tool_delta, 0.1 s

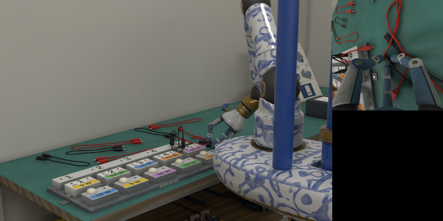R 161 582 1834, -67 74 6, 74 67 -5, 20, tips 0 -19 147, 17 7 146, -16 7 146. Base. Camera 599, 0 24 97, 100 2 0

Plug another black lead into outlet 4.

R500502503500500500493t500505500i496501501m504500501 B500500500
